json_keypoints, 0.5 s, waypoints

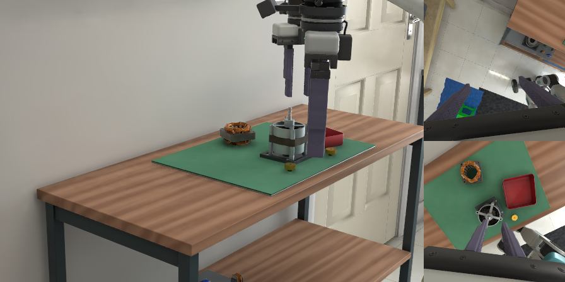R 442 -202 975, -1 0 -100, -93 -37 1, 38. L 408 447 1045, 0 0 -100, 0 -100 0, 128. Base. Camera 432 1514 1343, 12 -95 -28, -99 -13 2
{"right": {"points": [443.4, -201.8, 1095.3, 469.0, -190.9, 975.0, 415.2, -212.5, 975.6]}, "left": {"points": [408.2, 447.4, 1164.5, 408.3, 373.5, 1044.5, 408.2, 521.5, 1044.6]}, "base": [0.0, 0.0, 0.000]}

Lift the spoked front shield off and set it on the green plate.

{"right": {"points": [459.5, -197.6, 1031.9, 487.7, -190.5, 911.9, 431.5, -204.5, 911.9]}, "left": {"points": [408.1, 447.3, 1164.7, 408.1, 373.3, 1044.7, 408.1, 521.3, 1044.6]}}
